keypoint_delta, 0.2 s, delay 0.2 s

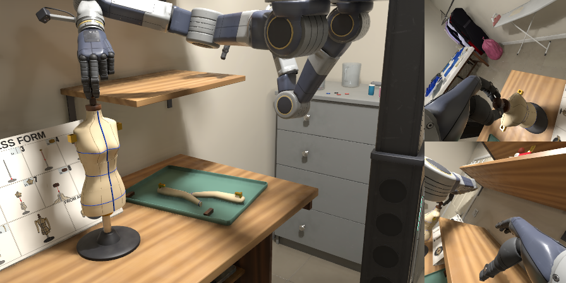R -10 95 1344, -61 74 -27, -74 -66 -12, 96, tips 15 -12 123, 21 106 124, 4 106 125, -13 107 122, -28 104 102. L -279 164 933, 0 100 0, -30 0 95, 20, tips 15 -29 124, 24 -65 126, 7 -64 125, -10 -40 59, -21 -40 53. Base. Camera 560, -1 30 95, 100 3 0

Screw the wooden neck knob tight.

R500500500 L499500500515500486486500512t501485495i499508498m500507497r499498498l500499498
